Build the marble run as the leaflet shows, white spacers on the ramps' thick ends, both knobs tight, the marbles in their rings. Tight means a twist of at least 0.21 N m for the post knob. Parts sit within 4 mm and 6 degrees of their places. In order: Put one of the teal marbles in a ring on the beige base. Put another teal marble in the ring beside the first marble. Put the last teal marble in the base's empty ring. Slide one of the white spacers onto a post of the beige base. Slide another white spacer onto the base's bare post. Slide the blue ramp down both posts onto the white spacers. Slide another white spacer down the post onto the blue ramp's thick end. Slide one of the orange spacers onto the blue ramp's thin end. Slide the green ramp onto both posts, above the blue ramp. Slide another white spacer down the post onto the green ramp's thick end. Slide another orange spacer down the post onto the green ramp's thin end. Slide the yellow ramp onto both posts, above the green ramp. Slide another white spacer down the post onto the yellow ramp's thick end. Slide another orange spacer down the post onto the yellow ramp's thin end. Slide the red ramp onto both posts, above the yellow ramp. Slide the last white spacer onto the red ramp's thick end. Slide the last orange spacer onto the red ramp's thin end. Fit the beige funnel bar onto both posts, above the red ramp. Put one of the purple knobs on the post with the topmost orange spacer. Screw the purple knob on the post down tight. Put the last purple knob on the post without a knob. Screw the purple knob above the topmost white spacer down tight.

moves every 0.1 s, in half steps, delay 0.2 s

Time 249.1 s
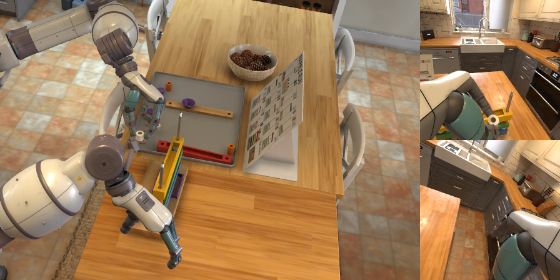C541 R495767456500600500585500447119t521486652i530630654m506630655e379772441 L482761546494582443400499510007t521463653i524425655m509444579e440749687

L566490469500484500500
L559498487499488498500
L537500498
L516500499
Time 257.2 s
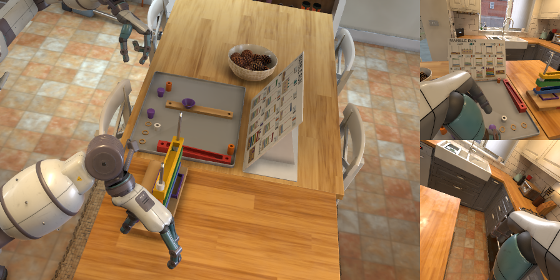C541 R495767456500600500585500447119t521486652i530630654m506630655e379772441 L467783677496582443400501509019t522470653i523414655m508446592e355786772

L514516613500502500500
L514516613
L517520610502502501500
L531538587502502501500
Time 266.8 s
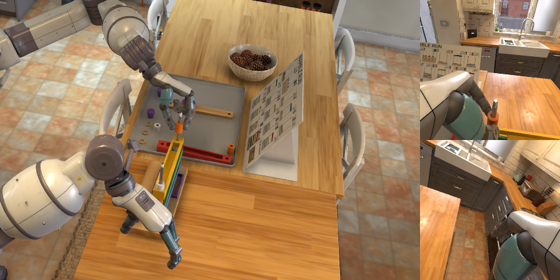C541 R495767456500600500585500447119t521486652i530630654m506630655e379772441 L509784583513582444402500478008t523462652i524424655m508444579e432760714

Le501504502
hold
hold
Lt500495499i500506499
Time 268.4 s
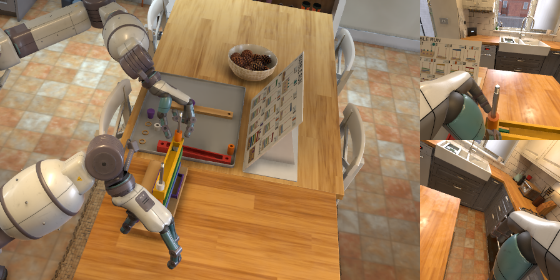C541 R495767456500600500585500447119t521486652i530630654m506630655e379772441 L509789583513582444402500478026t522475653i522410654m508446586e432762714

Lm500499503
L499496502
L496480514m500500501
L495462526
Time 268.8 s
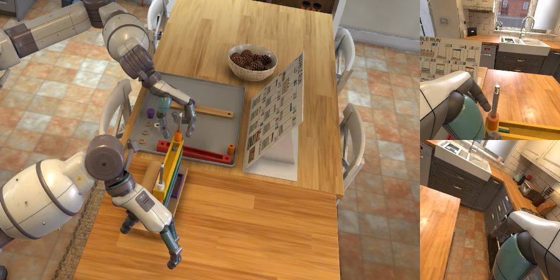C541 R495767456500600500585500447119t521486652i530630654m506630655e379772441 L509788583513582444403500478029t522476653i522408654m509445592e432761714

L496454538502508499500
L497462540506516500500
L506486534508526500500e482502526
L510508522510532497500e489510520
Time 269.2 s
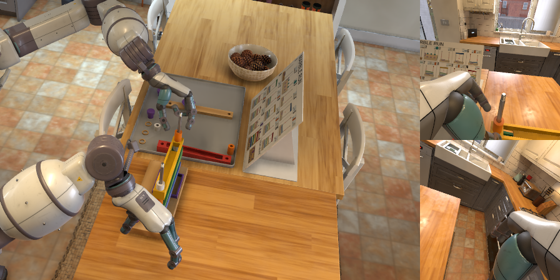C541 R495767456500600500585500447119t521486652i530630654m506630655e379772441 L508782589511583445402501481029t522476653i522408654m509446593e429760719

L515526516512536497500
L516528512512538497500
L514530513512538499500
L514528513512538499500
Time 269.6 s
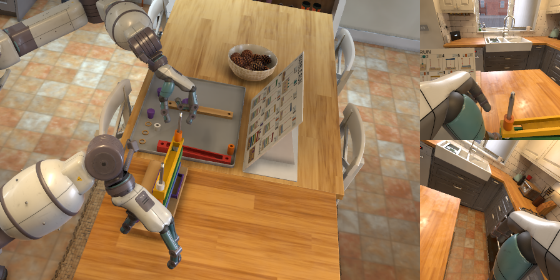C541 R495767456500600500585500447119t521486652i530630654m506630655e379772441 L509784594501587450400503504029t522476653i522408654m509446593e428763722

L514530513512536497500
L513530511512536497500
L513530511512538497500e513522488
L513530511512538497500e513520486
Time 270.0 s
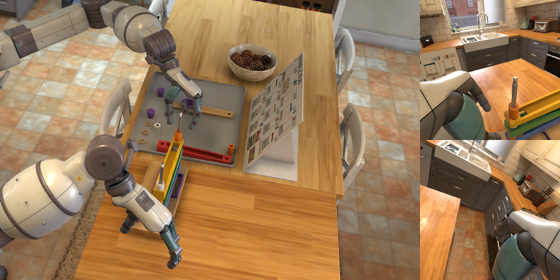C541 R495767456500600500585500447119t521486652i530630654m506630655e379772441 L512790597490591459405503531029t522476653i522408654m509446593e430769721

L512530511511536495500e516520483
L512530511511536495500e516526483
L512528511510538493500e517526480
L512530511510538493500e515524481
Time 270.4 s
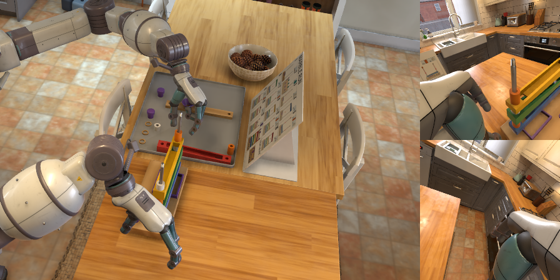C541 R495767456500600500585500447119t521486652i530630654m506630655e379772441 L514796599484594471416503555029t522476653i522408654m509446593e433774718

L512532511508538491500e515524481
L512528511507538490500e513520482
L510530514507536490500
L510528512505536490500
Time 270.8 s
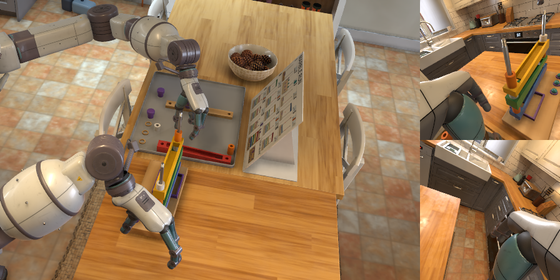C541 R495767456500600500585500447119t521486652i530630654m506630655e379772441 L516802602483597481435503576029t522476653i522408654m509446593e436779714

L510532512505536490500
L510530512505538488500
L510530512507538488500
L508530512505538488500
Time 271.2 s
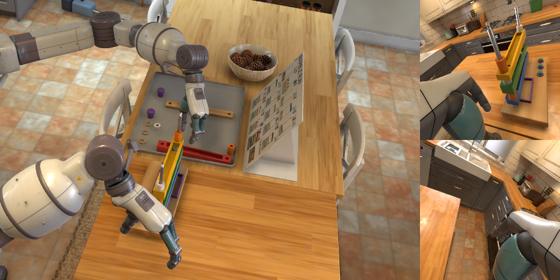C541 R495767456500600500585500447119t521486652i530630654m506630655e379772441 L518808605487599490457504590029t522476653i522408654m509446593e438784711

L508530512505536490500e511512480
L510530514505536490500e512508478
L510526512505534490500
L507526510505532490500
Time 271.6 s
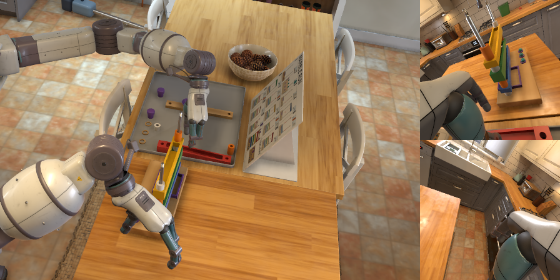C541 R495767456500600500585500447119t521486652i530630654m506630655e379772441 L520814608493600496482503598029t522476653i522408654m509446593e441787707

L504520507504524493500
L504514505503516495500
L503506503503508497500
hold
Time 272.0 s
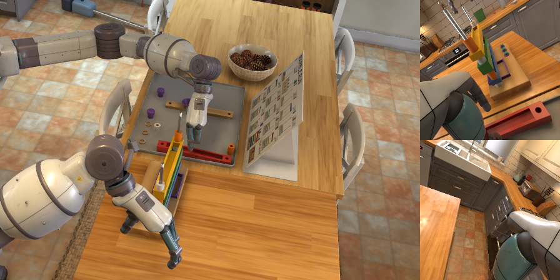C541 R495767456500600500585500447119t521486652i530630654m506630655e379772441 L522819610500600499504501600029t522476653i522408654m509446593e442790704

hold
hold
hold
L501520498500510500500
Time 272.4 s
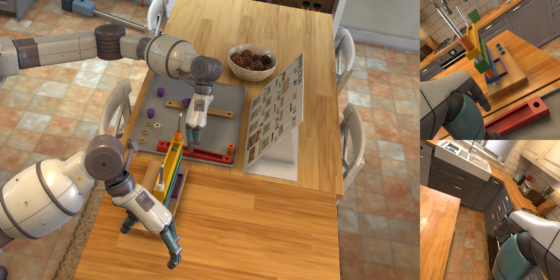C541 R495767456500600500585500447119t521486652i530630654m506630655e379772441 L522820610500600500505500600029t522476653i522408654m509446593e442789704

L502538493500518500500
L502546493500514500500
L501536498e500512500
L501528502
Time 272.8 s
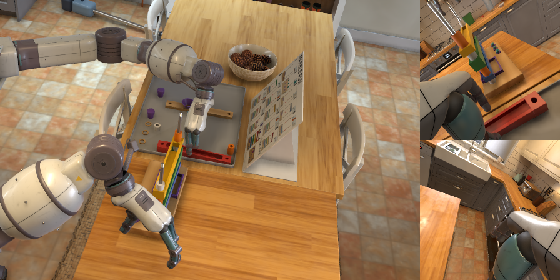C541 R495767456500600500585500447119t521486652i530630654m506630655e379772441 L523826609500600500513500599029t522476653i522408654m509446593e443793701

L499522502
L500516500
hold
hold
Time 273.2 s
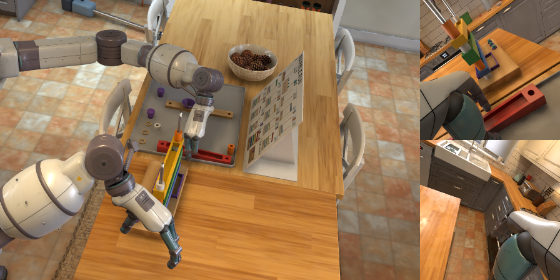C541 R495767456500600500585500447119t521486652i530630654m506630655e379772441 L523831610501600500513500599029t522476653i522408654m509446593e443795702

hold
Lt500499500i500501500
Lt500495500i500504500
hold
Li501504500
Lt500497500i500499500
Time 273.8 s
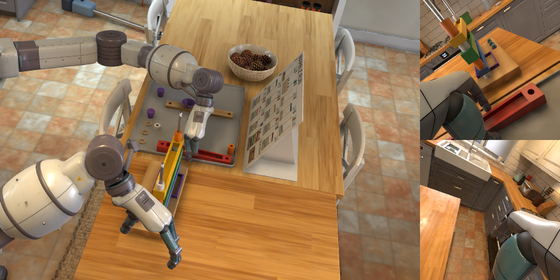C541 R495767456500600500585500447119t521486652i530630654m506630655e379772441 L523831609501600500513500599024t522472653i522410655m509446593e443795702

Lt500497500
Lt500497500
Lt500497500
Lt500497500
Lt500499500i500503500
Lt500493498i501509498m500500497
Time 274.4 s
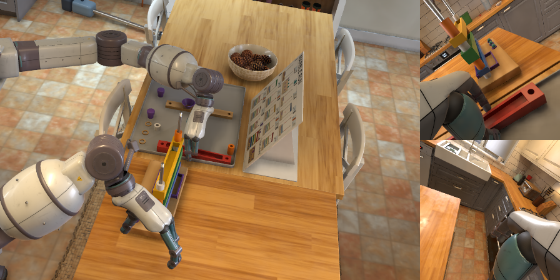C541 R495767456500600500585500447119t521486652i530630654m506630655e379772441 L523831610501600500513500599021t522468653i522409655m509446593e443795702

Lt501486496i502516497m500501496
Lt502482495i503519496m500500496
Lt501484496m500500496
Lt501483496i502517496m500500496
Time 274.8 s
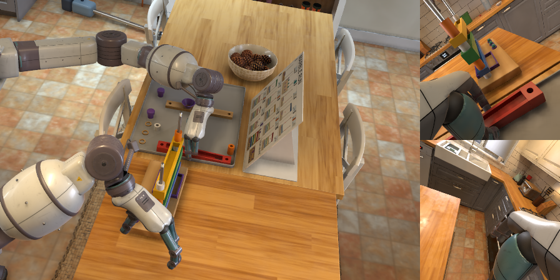C541 R495767456500600500585500447119t521486652i530630654m506630655e379772441 L523830609501600500513500599013t522464652i523415654m509446589e443795702

Li502518496m500500496
Lt502482496m500500496
Lt502483495m500500496
hold
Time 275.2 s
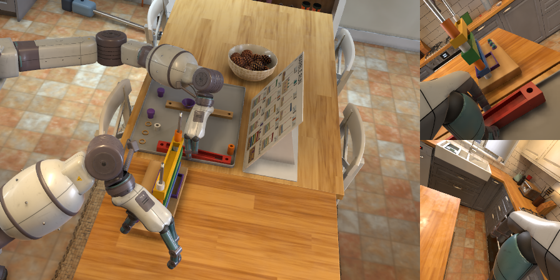C541 R495767456500600500585500447119t521486652i530630654m506630655e379772441 L523830609501600500513500599013t522464652i523415654m509446584e443795702

L500500500m500499497
L500478500
L500454500500502500500
L500428500500504500500e505462488
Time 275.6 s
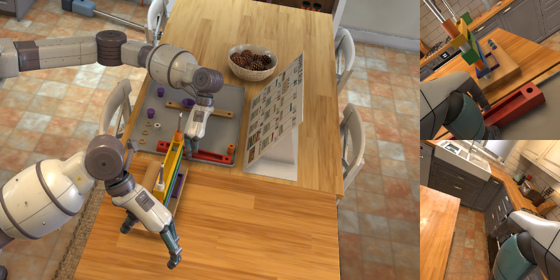C541 R495767456500600500585500447119t521486652i530630654m506630655e379772441 L523829609500600500513500599013t522463652i523415654m509445580e443794701

L499420504500506500500e506454486
L498418523500514500500
L497432549500522500500
L498462580500526500500
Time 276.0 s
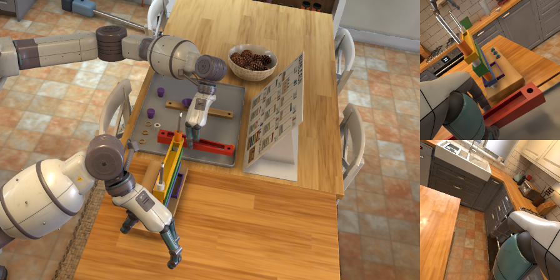C541 R495767456500600500585500447119t521486652i530630654m506630655e379772441 L522814611501600500519500598013t522463652i523415654m509445579e444787699

L496494603502526501500e487494529
L495520614502526501500e487502535
L496532603501528502500e485514529
L496558566501524502500e492528517
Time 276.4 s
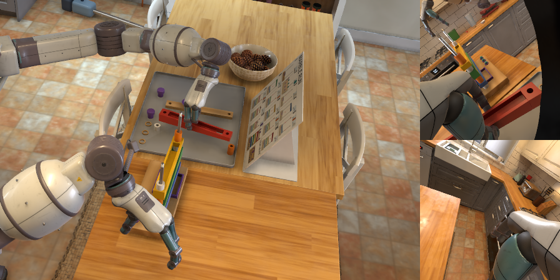C541 R495767456500600500585500447119t521486652i530630654m506630655e379772441 L522810630501600500536500593013t522463652i523415654m509445579e442785705

L499580527502518501500e501536502
L501582504502512501500e499538498
L502564499e498526501
L498542501
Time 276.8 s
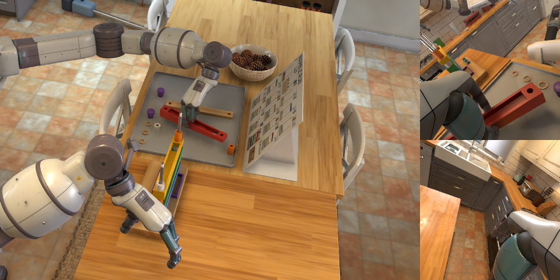C541 R495767456500600500585500447119t521486652i530630654m506630655e379772441 L521824639501600499549500587013t522463652i523415654m509445579e441792707

L498524501
L498510501
hold
hold
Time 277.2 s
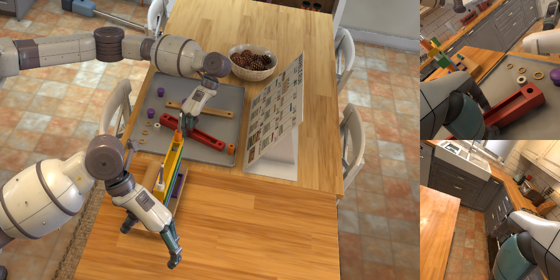C541 R495767456500600500585500447119t521486652i530630654m506630655e379772441 L521830639501600500549500587013t522463652i523415654m509445579e441794707

hold
L500502500t502487497i502514497
Lt501496499i501505499
Lt500501500i500499500
hold
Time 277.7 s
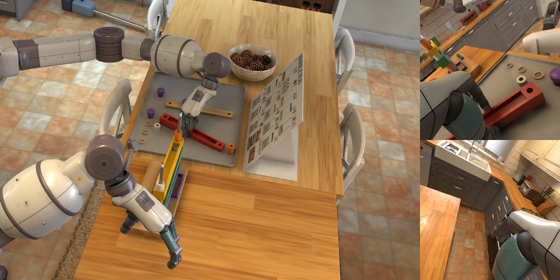C541 R495767456500600500585500447119t521486652i530630654m506630655e379772441 L521830639500600500549500587015t522465653i523415654m509445579e441795707

Li500499500
Lt500500499i500499500
Lt500502500i499497500
Lt500509500i499493500m500501504
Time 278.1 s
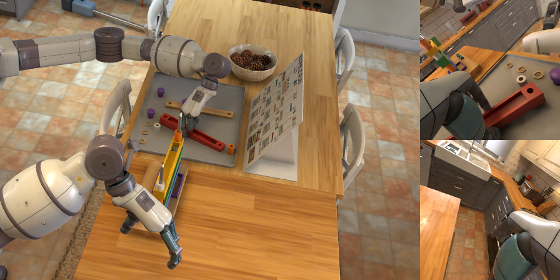C541 R495767456500600500585500447119t521486652i530630654m506630655e379772441 L521831639500600500549500587017t522466652i523413654m509445579e441795707

Lt500511501i499494500m500500507
Lt500507501i500498500m500500507
L500498500m500500508
L500484500m500501506
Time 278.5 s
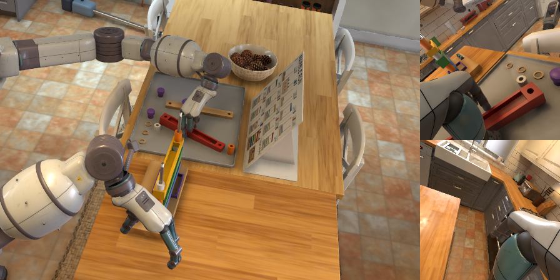C541 R495767456500600500585500447119t521486652i530630654m506630655e379772441 L521831639500600500549500587030t522476653i522407654m509445586e441795707

L498470501m500500505
L498458499
L498456499
L499462498
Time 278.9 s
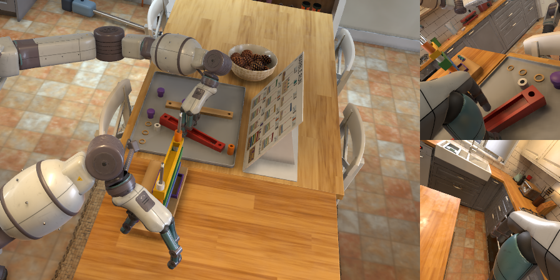C541 R495767456500600500585500447119t521486652i530630654m506630655e379772441 L521826639501600500549500587029t522476653i522407655m509446592e441793707

L500474500500496500500
L500488500500482500500
L500496500500464500500e482496538
L501500502500452500500
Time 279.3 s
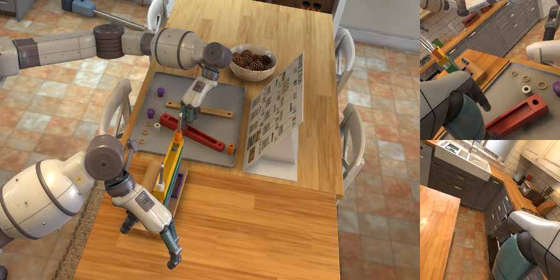C541 R495767456500600500585500447119t521486652i530630654m506630655e379772441 L521820638501600500545500589029t522476653i522407655m509446593e440790708

L499500502499446498500
L498500501499440498500
L500500500498436499500e458498564
L500500500498432499500
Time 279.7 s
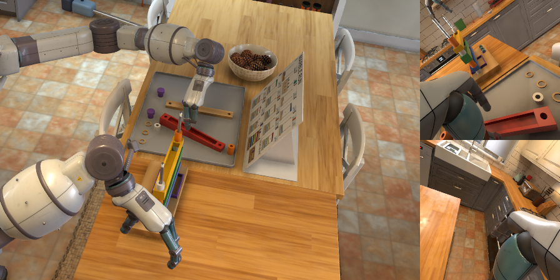C541 R495767456500600500585500447119t521486652i530630654m506630655e379772441 L521820638501600501509499600029t522476653i522407655m509446593e434791718

L499500502498430499500
L498500501498426499500e459484553
L500498500499422496500
L499498498499420496500
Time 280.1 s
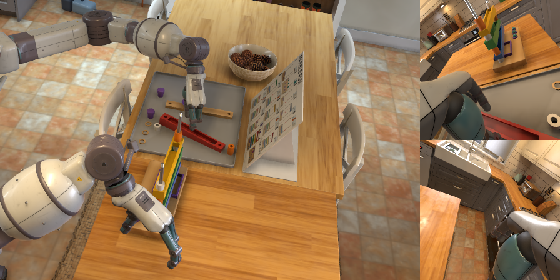C541 R495767456500600500585500447119t521486652i530630654m506630655e379772441 L521820639499600501454499589029t522476653i522408655m509446593e426788729

L498498499499418496500
L498500501499418498500e484468515
L500500500499418498500
L499500498499418498500
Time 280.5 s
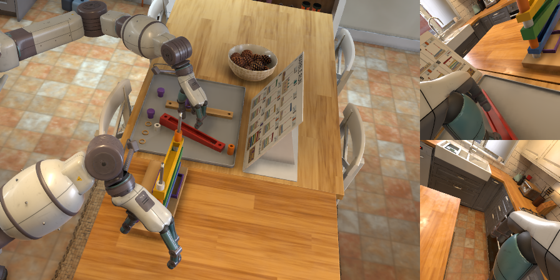C541 R495767456500600500585500447119t521486652i530630654m506630655e379772441 L521820639499600501417499556029t522476653i522408655m509446593e421783735

L499500498501418498500e518476476
L501500498501418498500
L502500499502420499500e533474455
L502500499502424499500
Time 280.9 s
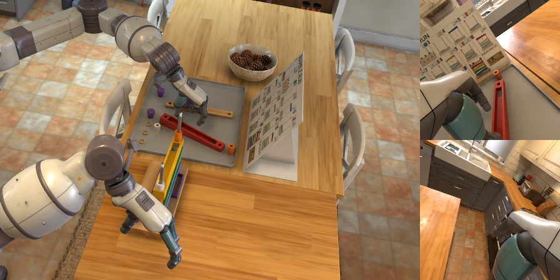C541 R495767456500600500585500447119t521486652i530630654m506630655e379772441 L521820638500600499400499494029t522476653i522408655m509446593e424778731

L502496499504426499500e536476446
L500502500504428501500
L499500498504432501500
Re500498500 L499502498504438501500e535488442
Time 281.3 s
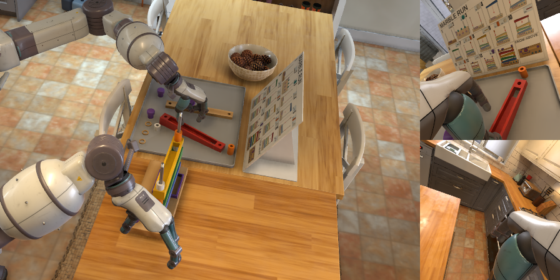C541 R495767456500600500585500447119t521486652i530630654m506630655e379772441 L521819639500600499413499450029t522476653i522408655m509446593e431774721

L499500498502442501500e530472444
L500500500502448501500e520452446
L500498500502454501500e515446450
L500498500502472499500
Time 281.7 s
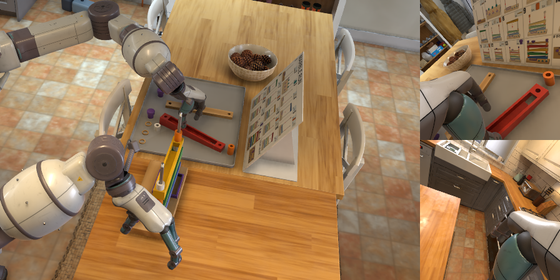C541 R495767456500600500585500447119t521486652i530630654m506630655e379772441 L521820638499600499440499420029t522476653i522408655m509446593e437770710

L500500500502488499500
L501500502
hold
hold
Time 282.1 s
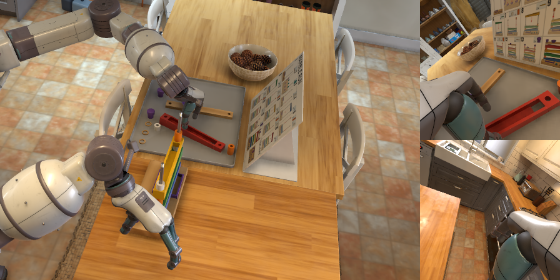C541 R495767456500600500585500447119t521486652i530630654m506630655e378771441 L521820638499600500451500413029t522476653i522408655m509446593e438766706

hold
L494516502e494482502
L490530507500502500500e490474507
L490536507e493492510
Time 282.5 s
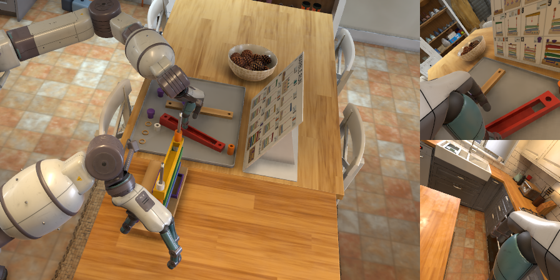C541 R495767456500600500585500447119t521486652i530630654m506630655e378772441 L520821639499600500451500413029t522476653i522408655m509446593e438764706

L493530506e498504507
L496530501
L500524500
L500522500
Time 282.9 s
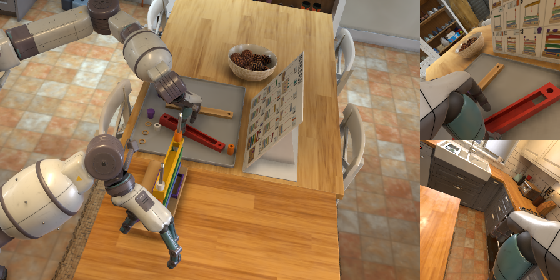C541 R495767456500600500585500447119t521486652i530630654m506630655e379772441 L519827640500600500451500413029t522476653i522408655m509446593e437764708

L500520500
L500512500
hold
hold
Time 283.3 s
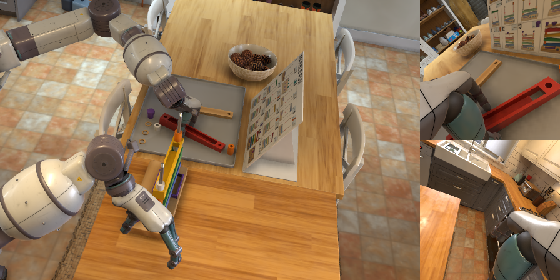C541 R495767456500600500585500447119t521486652i530630654m506630655e379772441 L519831640499600500450500413029t522476653i522408655m509446593e437766708

Lt500498500i500501500
Lt500495500i500504500
Li500504500
Lt499495500i500504500
Lt500496500i501504500
Lt500496500i501504500
